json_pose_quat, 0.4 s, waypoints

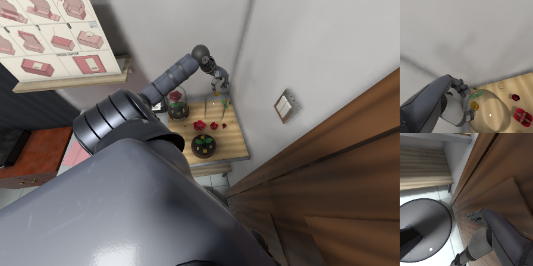R 153 -164 808, -43 0 -90, 89 15 -43, 96, tips 15 -12 123, 21 106 124, 4 106 125, -13 107 122, -28 104 102. L 522 418 1042, 0 1 -100, -98 19 0, 34, tips 15 -22 124, 24 -72 125, 6 -71 125, -10 -40 66, -22 -39 59. Base. Head 51 60. Camera 92 52 1538, 31 38 -87, 77 -63 0
{"right": {"position": [0.153, -0.164, 0.808], "rotation": [0.168, -0.637, -0.738, 0.143], "gripper": 0.096, "thumb": [0.015, -0.012, 0.123], "index": [0.021, 0.106, 0.124], "middle": [0.004, 0.106, 0.125], "ring": [-0.013, 0.107, 0.122], "little": [-0.028, 0.104, 0.102]}, "left": {"position": [0.522, 0.418, 1.042], "rotation": [0.001, -0.638, 0.770, 0.004], "gripper": 0.034, "thumb": [0.015, -0.022, 0.124], "index": [0.024, -0.072, 0.125], "middle": [0.006, -0.071, 0.125], "ring": [-0.010, -0.040, 0.066], "little": [-0.022, -0.039, 0.059]}, "base": [0.000, 0.000, 0.000], "head": [0.885, 1.051]}

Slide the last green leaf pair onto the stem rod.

{"left": {"position": [0.522, 0.419, 1.044], "rotation": [0.000, -0.638, 0.770, 0.004], "gripper": 0.048, "thumb": [0.015, -0.002, 0.126], "index": [0.020, -0.094, 0.127], "middle": [0.005, -0.047, 0.102], "ring": [-0.010, -0.040, 0.065], "little": [-0.021, -0.039, 0.059]}, "head": [0.883, 1.050]}
